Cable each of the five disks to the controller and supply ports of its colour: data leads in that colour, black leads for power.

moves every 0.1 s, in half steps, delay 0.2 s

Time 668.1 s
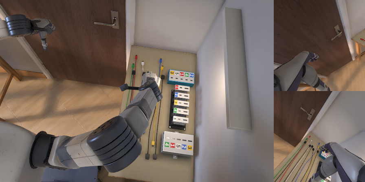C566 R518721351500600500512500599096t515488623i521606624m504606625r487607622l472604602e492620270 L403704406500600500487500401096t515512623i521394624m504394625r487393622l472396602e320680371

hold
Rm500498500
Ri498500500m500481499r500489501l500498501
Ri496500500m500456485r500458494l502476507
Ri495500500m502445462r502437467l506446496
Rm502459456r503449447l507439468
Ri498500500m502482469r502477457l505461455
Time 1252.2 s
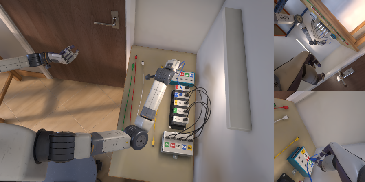C566 R564761397554584507505489599000t515542624i517553624m507545564r490542557l478541552e507747299 L419748422566489574426500567011t515471624i515435626m506457574r490460566l478461559e306720360

R518500474499504498500 B499498510
R515500477499504498500 B499498509
R512498480500504500500 B500499507
R509500486 B500499506
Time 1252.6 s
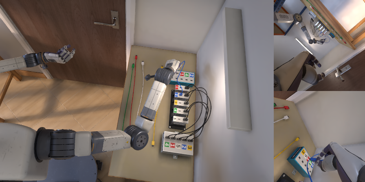C566 R564761397555583507504489599000t515542624i517553624m507545564r490542557l478541552e508748299 L415748422564489576423500564011t515471624i515435626m506457574r490460566l478461559e304720357

R507500491500502500500 B500499504
R504500494 B500500503
R503500497
R501500497
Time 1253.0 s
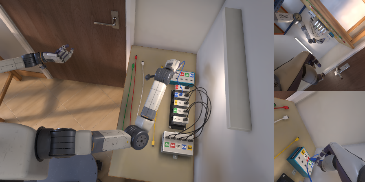C566 R564761398554584507505489599000t515542624i517553624m507545564r490542557l478541552e508748299 L413748423563489577423500563011t515471624i515435626m506457574r490460566l478461559e302720356

hold
hold
hold
R503520501498508494500
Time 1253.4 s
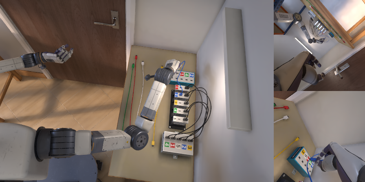C566 R564761397554584507505489599000t515542624i517553624m507545564r490542557l478541552e508748299 L412748423563489577423500563011t515471624i515435626m506457574r490460566l478461559e302720356

R506540504496516489500
R514558508493520483500t500506498i501494498
R524560508493522483500i501495498
R544550502494518485500
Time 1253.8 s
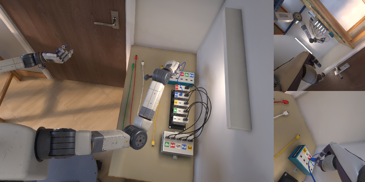C566 R566768398560580500512491599000t515542624i517553624m507545564r490542557l478541552e506751301 L412748423563489577422500563011t515471624i515435626m506457574r490460566l478461559e302720356

R561534498496512491500t500507498i501493498r499501499
R574516497t501509497i502492497m500500499l500500499
R578508497t501511496i502490496
R578502497t501512495i502488495
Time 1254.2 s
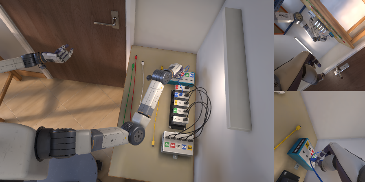C566 R577775397565576491521493597000t516543624i517553625m507545564r490543556l478542552e505750306 L412748423563489577422500563011t515471624i515435626m506457574r490460566l478461559e302720356

R574502497t501514494i502487494
R559500498t501515494i502486494
R542500499
R522500500t500512495i501488495
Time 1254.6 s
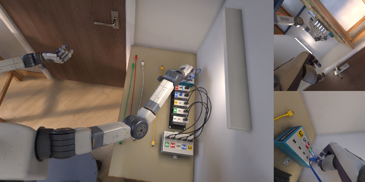C566 R592776397565576491521493597000t516543623i518553624m507545563r490543556l478541551e508742312 L413748423563489577422500563011t515471624i515435626m506457574r490460566l478461559e302720356

Rt500507498i500493498
Rt501505498i501495498
R500500500
hold
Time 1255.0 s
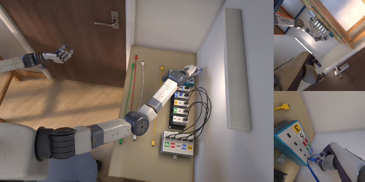C566 R595776397565576491521493598000t515543624i517553625m507545563r490543556l478541551e508740314 L412748423563489577422500563011t515471624i515435626m506457574r490460566l478461559e302720356

hold
Rt500506498l501500501
Rm500500501
hold
R497498503
R489496511
R482496520
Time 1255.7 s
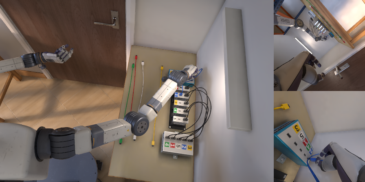C566 R595776397565575491521493598000t516543623i517553624m507545564r490543556l478541552e508740314 L412748423563489577423500563011t515471624i515435626m506457574r490460566l478461559e302720356

R477498524
R480504521
R486508514
R494508507
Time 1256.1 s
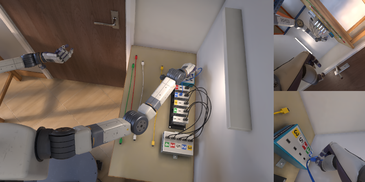C566 R591775400565575492521493598000t516543623i517553624m507545564r490543556l478541552e506741316 L412748423563489577422500563011t515471624i515435626m506457574r490460566l478461559e302720356

R497504503
hold
hold
hold
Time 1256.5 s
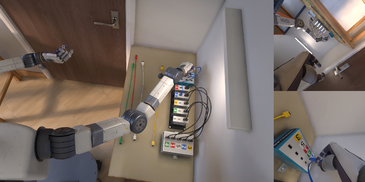C566 R590777402565575491521493598000t516543623i517553624m507545564r490543556l478541552e506741317 L413748423563489577423500563011t515471624i515435626m506457574r490460566l478461559e302720356

hold
R500502494501500497500
R499502487
R500502483501500497500
R502500484
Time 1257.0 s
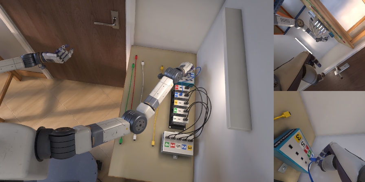C566 R590777401566575492521492597000t516543623i517553624m507545564r490543556l478541552e506743315 L412748423563489577423500563011t515471624i515435626m506457574r490460566l478461559e302720356

R507502484
R509502486
R511502489
R512502493
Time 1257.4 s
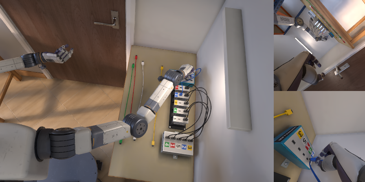C566 R591777398566574492521492597000t516543623i517553624m507545564r490543556l478541552e507743312 L412748423563489577423500563011t515471624i515435626m506457574r490460566l478461559e302720356

R514500497
R513500499
R511500500
R508500499
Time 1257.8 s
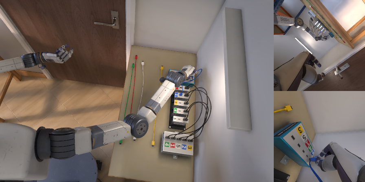C566 R593777397566574492521492597000t516543623i517553624m507545564r490543556l478541552e507742313 L413748423563489577423500563011t515471624i515435626m506457574r490460566l478461559e302720356

R506500500
hold
R501500502
hold
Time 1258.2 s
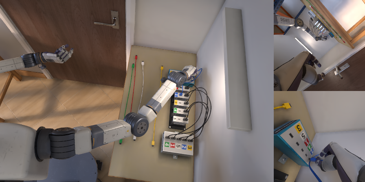C566 R595777397566574492521492597000t516543623i517553624m507545564r490543556l478541552e508741313 L413748423563489577423500563011t515471624i515435626m506457574r490460566l478461559e302720356

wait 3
R504500499499502498500
R506500498
R507498495499502498500
R509500495
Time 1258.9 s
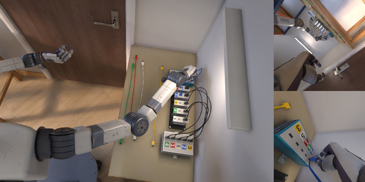C566 R595777397567574491522492597000t516543623i517553624m507545564r490543556l478541552e508741314 L412748423563489577423500563011t515471624i515435626m506457574r490460566l478461559e302720356

R509500495
R505500496
hold
R498498501
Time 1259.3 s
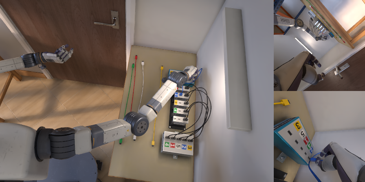C566 R597777396567574491522492597000t516543623i517553624m507545564r490543556l478541552e508740314 L412748423563489577423500563011t515471624i515435626m506457574r490460566l478461559e302720356

R493498505
R490498506
R490500506
R493500505
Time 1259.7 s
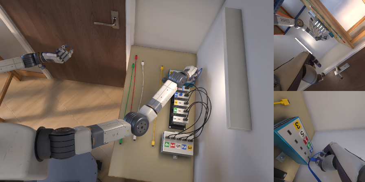C566 R596777396567574491522492597000t516543623i517553624m507545564r490543556l478541552e508741314 L413748423563489577423500563011t515471624i515435626m506457574r490460566l478461559e302720356

hold
R499500503
hold
hold
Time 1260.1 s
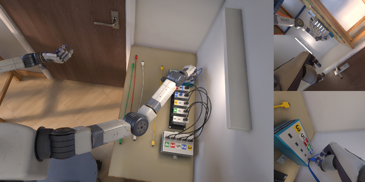C566 R595777397567574491522492597000t516543623i517553624m507545564r490543556l478541552e507741314 L412748423563489577423500563011t515471624i515435626m506457574r490460566l478461559e302720356

hold
R496502501
R494502502
R496502500503500501500
R501500497505502502500
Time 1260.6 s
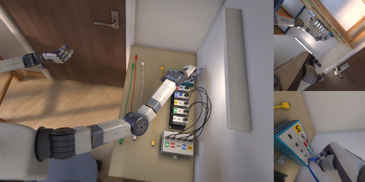C566 R594777397567574491522492597000t516543623i517553624m507545564r490543556l478541552e507742314 L413748423563489577423500563011t515471624i515435626m506457574r490460566l478461559e302720356

R506500493510504505500
R510498492514508508500
R513500490516510509500
R513500490516510509500
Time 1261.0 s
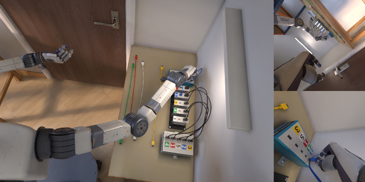C566 R595777396565576494525487596000t516543623i517553624m507545564r490543556l478541552e507742313 L412748423563489577423500563011t515471624i515435626m506457574r490460566l478461559e302720356

R513500490516510509500
R513498490516510507500
R510498492513506506500
R506500493510502503500
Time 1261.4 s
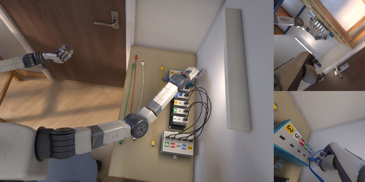C566 R597777395560580498533477592000t516543623i517553624m507545564r490543556l478541552e507743312 L412748423563489577423500563011t515471624i515435626m506457574r490460566l478461559e302720356

R500498500503498501500
R493500505495496498500
R490500508488494496500
R488500509486492497500
